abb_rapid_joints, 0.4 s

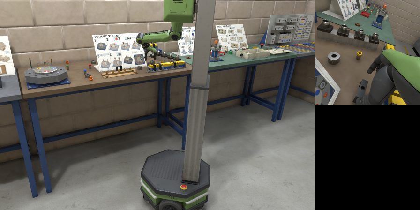R joints 1 33 79 -103 143, 327 -512 940, 13 -21 -97, -83 -56 0, 42, tips 15 7 124, 15 86 125, 6 44 74, -10 40 66. Torso joints 928. Base. Camera -142 1561 1472, 17 -90 -41, -98 -20 3
MoveAbsJ [1.1,33.3,79.3,-103.3,143.1], vmax, fine, tool0;
g_MoveTo 42.4;
Set_thumb [14.9,7.4,124.3];
Set_index [14.8,85.7,125.5];
Set_middle [6.3,43.8,74.1];
Set_ring [-10.0,40.3,66.0];
Set_torso [927.8];
Set_base [0.0,0.0,0.0];

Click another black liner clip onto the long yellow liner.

MoveAbsJ [4.3,31.6,70.1,-98.3,139.8], vmax, fine, tool0;
g_MoveTo 33.0;
Set_thumb [15.5,15.7,123.8];
Set_index [15.4,78.2,125.0];
Set_middle [6.3,43.8,74.2];
Set_ring [-10.0,40.3,66.1];
Set_base [0.2,0.0,0.0];
